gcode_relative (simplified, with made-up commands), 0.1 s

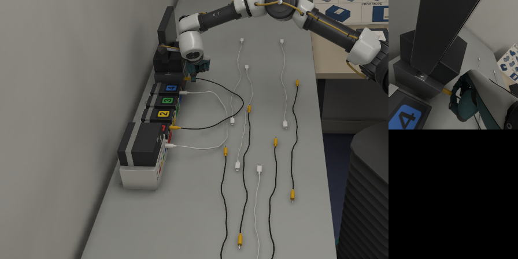R 469 -637 890, 3 -2 -100, -54 -84 0, 0, tips 16 40 107, 19 53 109, 7 45 63, -10 43 56, -22 42 51. Base. Camera 966 748 1815, -26 -75 -62, -92 38 -8

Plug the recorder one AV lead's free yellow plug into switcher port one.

G91 G1 X1.6 Y-0.6 Z0.3
